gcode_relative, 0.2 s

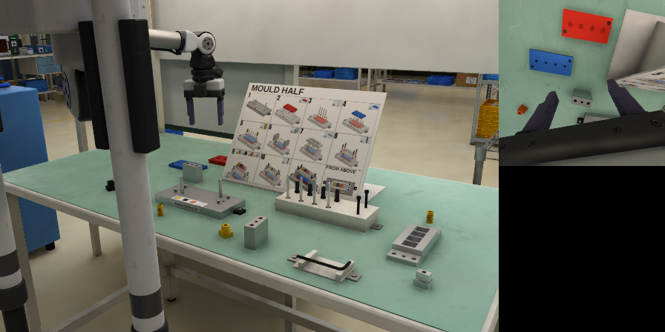R 810 129 160, 0 -2 -100, 20 -98 2, 78. Base. Camera -385 -573 452, 86 41 -30, 42 -91 -2

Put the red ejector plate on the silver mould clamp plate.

G91 G1 X23.2 Y8.1 Z-11.1 A0.1 B0.3 C13.4 S78.0
